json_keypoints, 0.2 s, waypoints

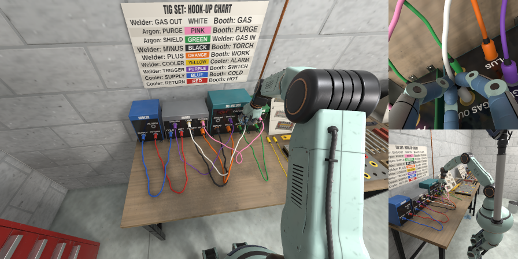R 594 -170 135, 23 0 -97, 84 50 20, 1, tips 0 -7 148, 12 4 146, -6 -1 142. Base. Head -8 46. Camera 49 199 685, 69 -10 -72, -14 -99 0
{"arm": {"points": [565.8, -170.5, 251.4, 584.6, -175.6, 132.6, 602.5, -165.1, 136.8], "thumb": [0.0, -7.1, 147.5], "index": [12.2, 4.4, 146.3], "middle": [-5.7, -0.5, 141.9]}, "base": [0.0, 0.0, 0.000], "head": [-0.138, 0.803]}

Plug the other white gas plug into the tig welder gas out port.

{"arm": {"points": [562.7, -170.1, 250.7, 572.1, -181.4, 129.4, 610.9, -158.7, 139.0], "thumb": [0.0, 21.1, 128.5], "index": [-18.9, -10.9, 121.1], "middle": [16.2, -9.3, 124.5]}, "base": [0.5, 0.0, 0.000]}
